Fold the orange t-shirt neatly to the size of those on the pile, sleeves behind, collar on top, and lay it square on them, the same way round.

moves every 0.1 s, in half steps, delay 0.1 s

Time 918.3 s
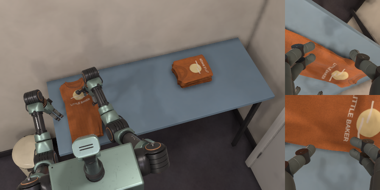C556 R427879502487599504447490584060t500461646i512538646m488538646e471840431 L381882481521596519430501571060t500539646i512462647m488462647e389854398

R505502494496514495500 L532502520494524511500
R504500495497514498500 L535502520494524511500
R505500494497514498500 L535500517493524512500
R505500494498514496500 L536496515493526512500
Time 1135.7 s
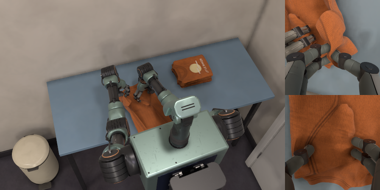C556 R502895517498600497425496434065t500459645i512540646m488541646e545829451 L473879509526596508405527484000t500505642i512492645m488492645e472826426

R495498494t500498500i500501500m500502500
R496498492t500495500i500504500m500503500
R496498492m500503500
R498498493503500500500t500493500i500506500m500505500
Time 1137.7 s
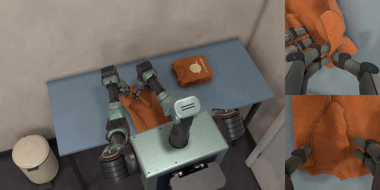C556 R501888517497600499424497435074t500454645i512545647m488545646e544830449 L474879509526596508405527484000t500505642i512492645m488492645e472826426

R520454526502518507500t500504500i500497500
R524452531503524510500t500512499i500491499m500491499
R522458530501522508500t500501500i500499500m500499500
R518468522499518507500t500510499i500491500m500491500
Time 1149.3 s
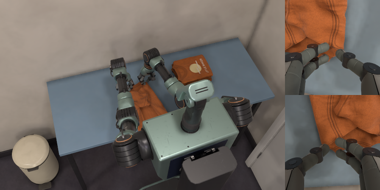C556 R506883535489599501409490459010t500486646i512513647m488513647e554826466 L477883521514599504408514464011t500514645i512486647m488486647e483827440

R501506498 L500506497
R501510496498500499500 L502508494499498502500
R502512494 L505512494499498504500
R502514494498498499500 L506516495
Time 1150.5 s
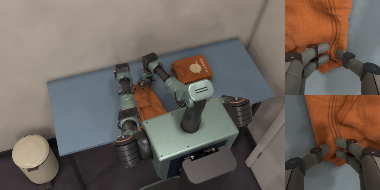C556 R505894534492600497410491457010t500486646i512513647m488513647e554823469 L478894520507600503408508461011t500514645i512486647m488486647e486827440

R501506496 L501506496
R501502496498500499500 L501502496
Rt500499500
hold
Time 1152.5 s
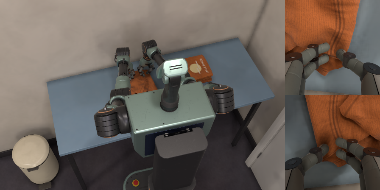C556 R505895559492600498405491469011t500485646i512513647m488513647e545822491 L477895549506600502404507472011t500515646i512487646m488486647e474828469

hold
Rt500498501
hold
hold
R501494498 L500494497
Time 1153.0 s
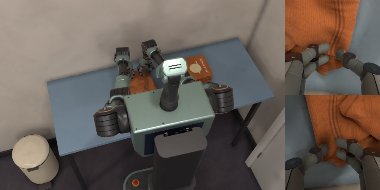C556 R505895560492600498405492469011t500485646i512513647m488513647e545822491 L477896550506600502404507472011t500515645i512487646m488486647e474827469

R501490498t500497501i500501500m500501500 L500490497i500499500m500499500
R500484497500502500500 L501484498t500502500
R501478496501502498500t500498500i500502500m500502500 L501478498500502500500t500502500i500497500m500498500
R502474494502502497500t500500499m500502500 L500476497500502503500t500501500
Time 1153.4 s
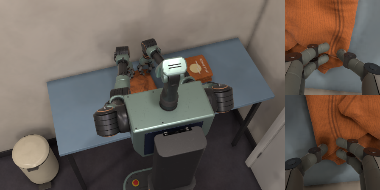C556 R505893560492600497405492470015t500483647i512514647m488514647e545822491 L477894550506600502404507472013t500516646i512486646m488486647e474828469

R504474495501504496500t500499499i500503500m500503500 L498476496500502503500t500502500i500497500m500497500
R505472496500506497500 L494474498500502503500
R508472499500506497500t500498500i500503500m500503500 L489472501499504502500t500503500i500497500m500497500
R513470500501504496500t500498500 L483470502499504504500
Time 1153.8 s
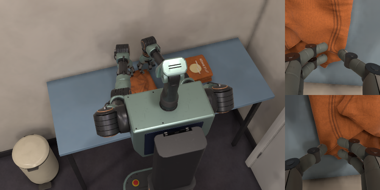C556 R506888560494600498404494473018t500482646i512517647m488517647e544823489 L476889550505600502404505474018t500518646i512483647m488483647e475828469

R516470499501504496500t500497500i500503500m500503500 L480470500t500503500i500496500m500497500
R518468499501504496500m500503500 L477468500500502503500
R520468500500504497500t500498500i500503500m500503500 L475466503499504502500t500502500m500497500
R517474501501504498500 L479472501499504502500
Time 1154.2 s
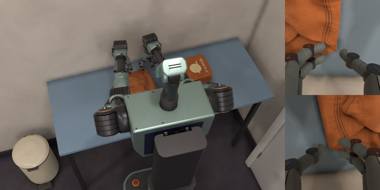C556 R509882561497600499403497476024t500479646i512520647m488520647e544824489 L471883551503600501403503476024t500521646i512480647m488480647e473827470

R514482501 L484480501m500499500
R508490499 L491490498
hold
hold
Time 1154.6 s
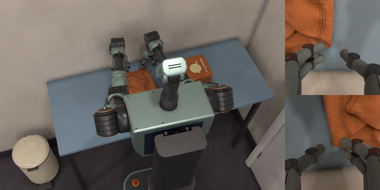C556 R511879561498600499403498477026t500478646i512521647m488521647e545825488 L468879551502600500403502477026t500522646i512479647m488479647e472826471

hold
B497499500
B490498501
B479496502
R502494491501500498500 B468494504
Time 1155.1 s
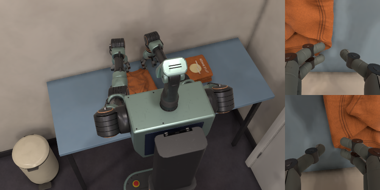C556 R512880560498600499403498477026t500478646i512521647m488521647e546825487 L469880550502600500403502477026t500522646i512479647m488479647e472826470

B457492505
B449491506
B442489506
R502498497 B438488506
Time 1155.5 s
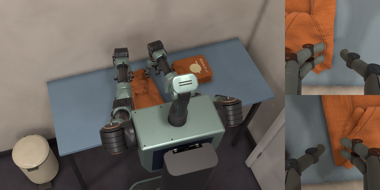C556 R517879541499600500403499476026t500478646i512521647m488521647e551826471 L475879530502600501403502476026t500522646i512479647m488479647e478826453

B433487507
B433488507
B433487508
B436488507
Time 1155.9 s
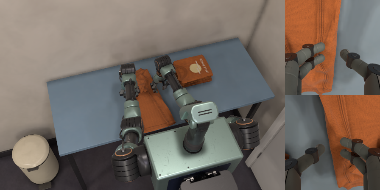C556 R527879515499600499404499474026t500478646i512521647m488521647e562825446 L484879503502600500404502474026t500522646i512479647m488479647e489826427

B443489506
B448490505
B455492505
B466494504
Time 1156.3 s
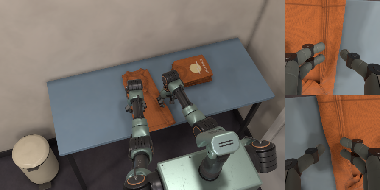C556 R535879492499600500404499472026t500478646i512521647m488521647e571825424 L493879480502600501404502472026t500522646i512479647m488479647e499825403

B476496503
B487497502
hold
hold
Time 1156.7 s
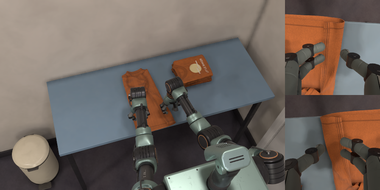C556 R538879483499600500404499471026t500478646i512521647m488521647e576825414 L496879471502600501404502471026t500522646i512479647m488479647e503825392

hold
hold
hold
hold
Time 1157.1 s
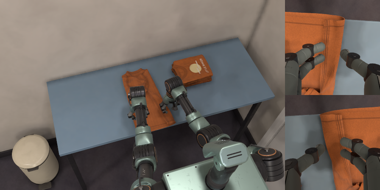C556 R537879485499600499404499471026t500478646i512521647m488521647e576825414 L495880472502600500404502471026t500522646i512479647m488479647e503825392

hold
hold
hold
hold
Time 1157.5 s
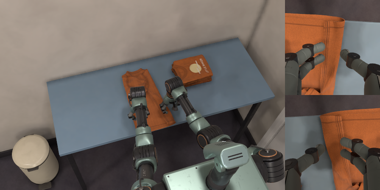C556 R538879484499600500404499471026t500478646i512521647m488521647e576825414 L495879472502600501404502471026t500522646i512479647m488479647e503826392

R500500497 L501500498
R498506499 L502504501
R495510504499498502500 L499510504
R494516508t500499500 L499516507
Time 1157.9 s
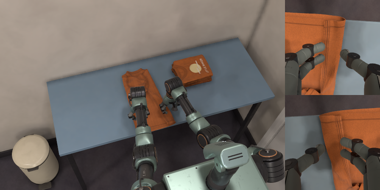C556 R537880484499600499404498471026t500478646i512521647m488521647e576825414 L495880472502600501404502471026t500522646i512479647m488479647e503825392

R493520509500496503500 L500520510501500498500
R491524508500496503500 L501522511
R491524508500496503500 L501522508501500498500
R492522507500496503500i500501500m500501500 L501520508501500498500
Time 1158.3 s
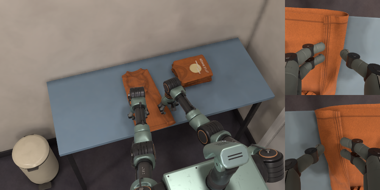C556 R535885487497600499405497469027t500477646i512521647m488521647e576821417 L495885475503600501404503471026t500522646i512479647m488479647e501822394

R495520504500496503500 L501520506
R497520500500496503500 L500518503501500498500
R501520498500496503500 L501518498
R501518496 L501518496501500498500
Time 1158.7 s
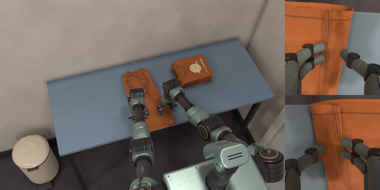C556 R534890488495600498406495466028t500477646i512522647m488522647e576816421 L495890477504600501404504471026t500522646i512479647m488479647e500818397

R501516496500498500500 L501516496
R501512496 L499514494
R504508495e499460517 L499512494
R505506494e500476510 L499510494
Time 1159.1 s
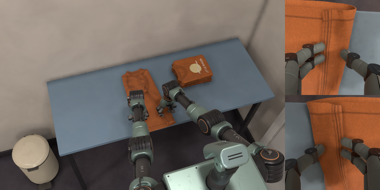C556 R533894488495600498407495465028t500477646i512522647m488522647e575809425 L495894477504600501404505471026t500522646i512479647m488479647e499816398

R505502494502500501500e501486506 L501504496e493474512
R503498492
hold
L501498493
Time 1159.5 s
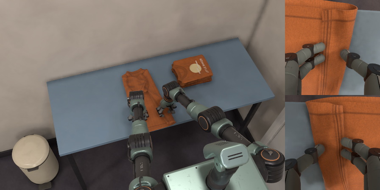C556 R534895488495600499407495465028t500477646i512522647m488522647e575805426 L495896477504600502404505471026t500522646i512479647m488479647e498813400

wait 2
Rt500499500
hold
R501498496502500501500e501530488 L502498494
R500498497506500502500e505568468 L502498494504500501500
R503498492509500502500t500502500i500498500m500498500e509590449 L501498493506500502500t500498500i500501500m500502500
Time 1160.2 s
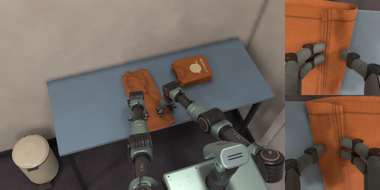C556 R533896489494600499407495465029t500477646i512522647m488522647e575807426 L495896477504600502404505471026t500522646i512479647m488479647e498812400

R509496489509500502500t500505499i500496499m500496499 L500498490t500495498i500504499m500504499
R509496492t500512496i500491497m500491497 L497498490503500500500t500487495i500510497m500510497
R508496496t500520492i500485495m500485495 L495498494t500480491i500516494m500516494
R507496501t500522490i500482494m500483494 L494498495t500480491i500517494m500517494
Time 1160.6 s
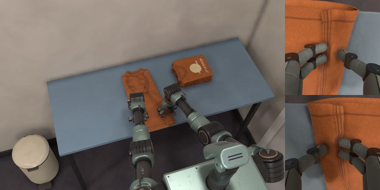C556 R534895488493600504407495464015t500485643i512516645m488516645e577822417 L495896476504600505404505471011t500513643i512485645m488485645e499820396

R507498501i500486495m500486495 L494496495t500486494
R508498499t500510496i500489497m500489497 L494496495t500489496i500511497m500510497
R508498496t500510496 L494496495t500489495i500511496m500510496
R507496498t500511495i500490496m500489496 L496496495t500488495m500511496
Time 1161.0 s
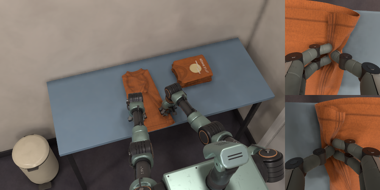C556 R536895488493600504407495464000t500495640i512507643m488508643e578823417 L493896476504600505404505471000t500505640i512492644m488492643e499821395

R506496499t500513494i500489495m500488495 L498498493t500487494i500512495m500512495
Ri500488495
R504498498m500487495 Lt500487493i500513495m500513495
Rt500513493 Lt500486493i500514494
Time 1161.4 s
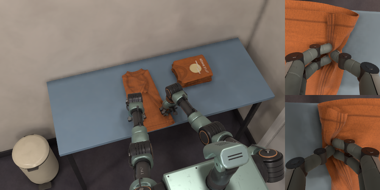C556 R536895489493600504407495464000t500495641i512507644m488508644e578823417 L493896476504600505404505471000t500505641i512491644m488492644e499822395

Ri500487494m500486494
Rt500514493 Li500514494m500514494
Lt500485492
hold
Li500515493
Rt500514492i500486494m500485493
Lm500515493
hold
hold
Rt500515492
hold
hold
hold
Ri500486493
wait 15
R500494497499502502500 L502494497
R498492496 L504492498500498497500
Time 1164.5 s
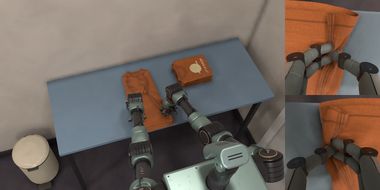C556 R536895489493600504407495464000t500496642i512507645m488508645e578823417 L493896476504600505404505471000t500505642i512492645m488492645e499822395

R496488495498502503500 L507488498
R493486492498502503500 L508486499501498496500
R492484494499504504500 L511486499501496496500
R492486494499504504500 L508484499501496496500
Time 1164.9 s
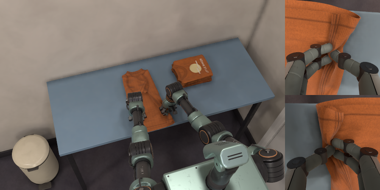C556 R535894489492600502406493466000t500496642i512507645m488508645e578823418 L494894476506600505405507470000t500505642i512492645m488492645e499822395

R492486494496504505500 L508484499499496494500
R494484495496504505500 L508486499499498494500
R495488496 L506488499501498496500
R496490495500502503500 L505490496501498496500
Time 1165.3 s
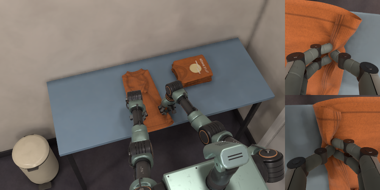C556 R533891488488599500406489469000t500496642i512507645m488508645e578822418 L496892477509599505406511467000t500505642i512492645m488492645e499821395

hold
hold
hold
hold
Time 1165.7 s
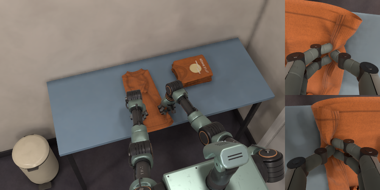C556 R533890488487599501405488470000t500496642i512507645m488508645e578823417 L497891477511599505407512467000t500505642i512492645m488492645e499821395

hold
R498496496499500502500 L504496498501498498500
R495496496496502505500 L508496499501498496500
R494496495495504506500 L511496499501496493500
R491496493494504508500 L513494500502496491500
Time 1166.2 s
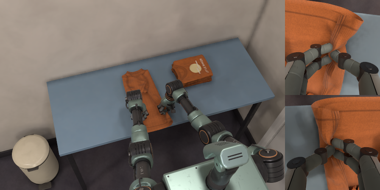C556 R532890487485599499405486471000t500496642i512507645m488508645e578822418 L498891477513599506407514466000t500505642i512492645m488492645e499821395

R488496493495504509500 L516494499502496491500
R488496493495504509500 L514496498502496491500
R489498491495504509500 L513498500502494491500
R491498493497504508500 L513500500502494491500
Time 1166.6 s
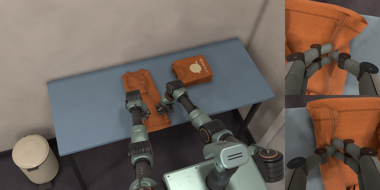C556 R529890486479598495406479475000t500496642i512507645m488508645e578821419 L501890478519598507410521463000t500505642i512492645m488492645e498821395

R491502493497504508500 L513500500502496491500
R491504493498504506500m500484493 L512504497501498493500
R491506493498502506500 L511506499502498494500
R491508493498502506500 L511508499502496494500
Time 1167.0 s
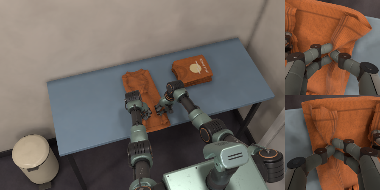C556 R527891486474596494406474478000t500496642i512507645m488508645e579821419 L503891479525597509412526460000t500505642i512492645m488492645e498821395

R494504495499502504500 L508506496
R496504495i500486493 L505504496500500497500
R498500493499500502500
hold
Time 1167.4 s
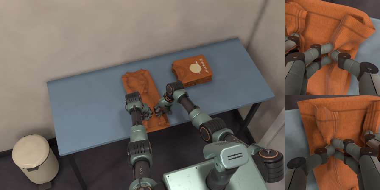C556 R525893485472596493407471479000t500496642i512507645m488508645e579820420 L505893479527596510413529460000t500505642i512492645m488492645e497821395

hold
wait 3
L501496493
R502496494
hold
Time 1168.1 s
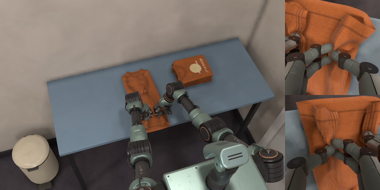C556 R525893485472596492407471479000t500496642i512507645m488508645e579819420 L505893479527596510413529460000t500505642i512492645m488492645e497821395

hold
hold
hold
R502500497500500503500t500513493i500487494m500486494 L501500496502498497500t500486493i500513494m500513494
R502502497499500507500t500504498i500495498m500494497 L500502497502498494500t500496498i500505498m500505498
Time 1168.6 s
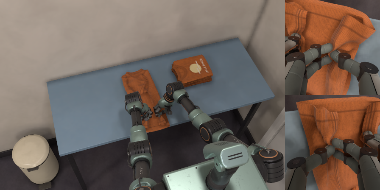C556 R525892485471596492407470479000t500496642i512507645m488508645e579820420 L505893479528596510413529460000t500505642i512492645m488492645e497821395

R504502495499500507500t500493502i500505501m500503500 L498502496502500494500t500507502i500496501m500496501
R502500497498500506500t500489503i500508501m500507501 L498498496502500494500t500511503i500493501m500493501
R502500497498500506500t500485504i500512502m500510502 L499498494502500494500t500514503i500490501m500490501
R504496498498500506500t500491502i500507501m500507501 L499496494502500494500t500509502i500493501m500493501
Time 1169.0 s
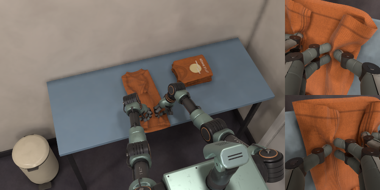C556 R525893485467594491408466479006t500488644i512512646m488512646e580821420 L504894479532594511415534459007t500512644i512488646m488488646e496822394

R504496495499500504500t500494501i500505501m500505501 L501496496502500494500t500505501i500495501m500495501
R504494495499500504500t500497500i500503500m500503500 L499496494t500503500i500497500m500497500
R505488494500500503500 L498488496501502498500t500502500i500498500m500498500
R506480495503498500500i500502500m500502500 L498480493i500498500m500498500
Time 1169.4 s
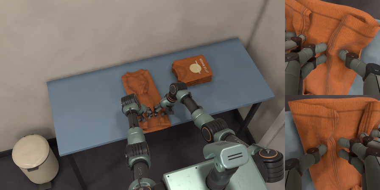C556 R525893485464593490410462480021t500480645i512518647m488518647e581821420 L504893479535593512416537460021t500520645i512482647m488482646e495823394

R507472498502496497500t500499500 L495470494500504503500
R507466498502494497500t500499500i500501500m500502500 L496466492501506506500t500501500
R508464499504492498500t500499500i500501500 L495464494504510505500i500499500m500499500
R509468495505488496500t500498500i500502500m500502500 L495468494502512507500t500502500i500498500m500498500
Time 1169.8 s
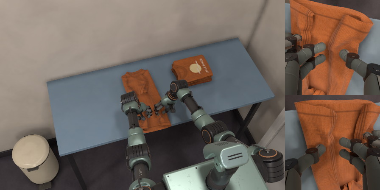C556 R526887485465593491410464476024t500479645i512520647m488520647e581824419 L503887478533594512414535463023t500521645i512480647m488480646e496825392

R510468497506484495500t500499500 L493470492501516508500t500501500
R510470497506480492500t500499500 L493468492503520510500t500501500
R512470497509476489500t500499500i500501500m500501500 L492468491504524511500t500501500
R512468497510474490500i500501500m500501500 L492468491503526512500i500499500m500499500
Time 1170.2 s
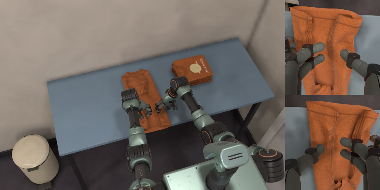C556 R529881485471595491412470463027t500478645i512521647m488521647e581824418 L502881477529595510408530475026t500522645i512479647m488479646e497825392

R514468498510470490500t500499500i500501500 L489468491503530515500t500501500
R512470497509468489500 L489468491503530515500
R508480496506480492500 L495480494500520510500
L498492496499508504500
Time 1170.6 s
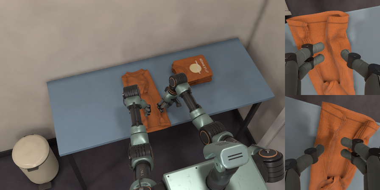C556 R531875485479598493420479443028t500477645i512522647m488522647e579823417 L499875475521598507402521496028t500523645i512478647m488478647e499825393

hold
R501498498
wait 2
R501498498
L501498498
R501498498
